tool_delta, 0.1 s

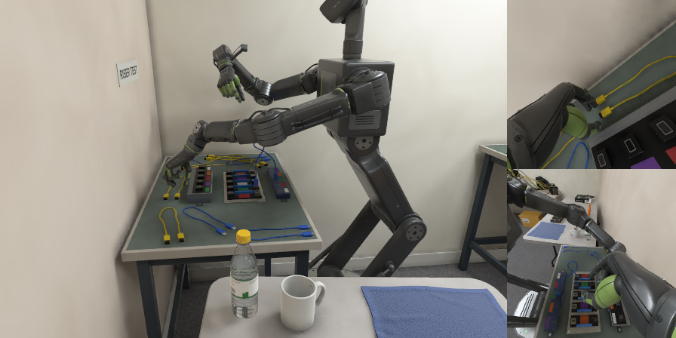R -52 212 1354, 47 87 -14, -25 -2 -97, 16, tips 15 25 124, 15 69 125, 6 43 74, -10 40 66, -22 39 60. L -277 488 1158, 0 100 0, 100 0 6, 28, tips 15 -25 124, 24 -68 125, 7 -68 125, -10 -40 66, -21 -39 60. Base. Camera 553, 0 35 94, 100 1 0

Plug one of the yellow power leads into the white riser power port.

R500500500500500500499t500500500i500500500m500500500r500500500l500501500 L506499507500501499500t500501500i500500500m500500500r500500500l500500500 B500500500
